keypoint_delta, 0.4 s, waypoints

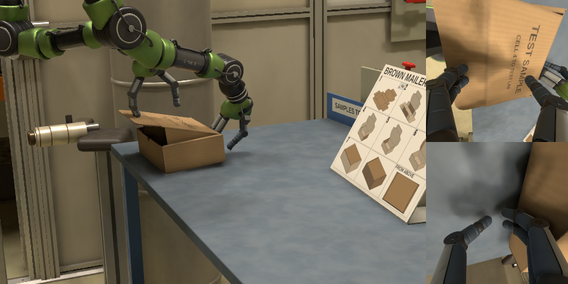R 15 505 1955, -31 94 17, -87 -21 -45, 17, tips 0 -17 145, 12 16 147, -12 16 146. L -169 377 1897, 12 99 4, 92 -13 36, 99, tips 0 58 146, 12 -57 147, -12 -57 146. Base. Camera 536, -1 25 97, 100 4 0

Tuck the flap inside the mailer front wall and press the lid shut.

R500500500504501502497499498t500500500i500500500m500500500 L499520500497504499488497495t500500500i500498500m500500500 B500500500
